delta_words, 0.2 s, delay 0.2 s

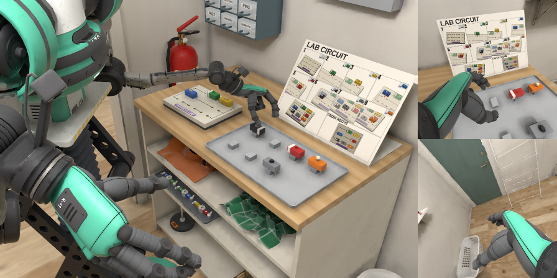R -51 342 337, 76 51 41, 34 23 -91, 96, tips 15 -12 123, 21 106 124, 4 106 125, -13 107 122, -28 104 102. L 171 652 1094, 37 85 -38, -77 5 -64, 61, tips 15 -9 124, 23 -84 125, 7 -84 126, -10 -40 66, -22 -39 60. Base. Camera 766, -1 56 83, 100 2 0

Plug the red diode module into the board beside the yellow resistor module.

R right 0 L right 56 down 10 near 69 tipaway 0 open 1t500500500i500500500m500500500r500500499l501500500 B500500500
